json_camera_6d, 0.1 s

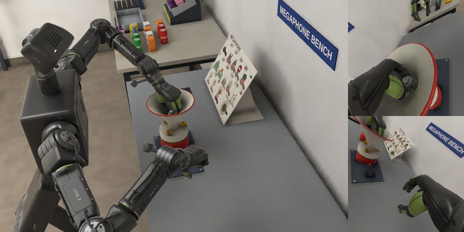R 68 179 1372, 20 67 71, 54 -68 49, 44, tips 15 17 124, 24 76 125, 7 77 125, -10 40 66, -21 39 59. L -9 -10 1684, 18 84 51, -75 -22 63, 25, tips 15 -25 124, 24 -65 125, 6 -65 125, -10 -41 57, -22 -40 52. Base. Camera 1163, -8 -80 -59
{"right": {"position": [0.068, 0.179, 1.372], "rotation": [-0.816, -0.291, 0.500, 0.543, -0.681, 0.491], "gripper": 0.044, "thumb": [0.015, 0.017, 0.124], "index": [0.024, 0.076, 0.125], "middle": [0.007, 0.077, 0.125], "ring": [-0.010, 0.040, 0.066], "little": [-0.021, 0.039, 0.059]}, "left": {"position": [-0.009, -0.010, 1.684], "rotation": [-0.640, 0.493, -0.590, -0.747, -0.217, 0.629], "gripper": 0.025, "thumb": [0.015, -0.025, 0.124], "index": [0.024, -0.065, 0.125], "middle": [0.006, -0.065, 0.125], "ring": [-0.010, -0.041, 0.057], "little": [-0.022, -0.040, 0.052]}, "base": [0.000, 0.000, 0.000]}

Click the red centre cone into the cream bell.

{"right": {"position": [0.068, 0.179, 1.372], "rotation": [-0.816, -0.290, 0.500, 0.544, -0.680, 0.492], "gripper": 0.045, "thumb": [0.015, 0.017, 0.124], "index": [0.024, 0.076, 0.125], "middle": [0.007, 0.077, 0.125], "ring": [-0.010, 0.040, 0.065], "little": [-0.021, 0.039, 0.059]}, "left": {"position": [-0.009, -0.009, 1.684], "rotation": [-0.779, 0.417, -0.468, -0.606, -0.310, 0.733], "gripper": 0.010, "thumb": [0.017, -0.051, 0.116], "index": [0.022, -0.050, 0.120], "middle": [0.006, -0.053, 0.120], "ring": [-0.010, -0.042, 0.056], "little": [-0.021, -0.041, 0.052]}, "base": [0.000, 0.000, 0.000]}
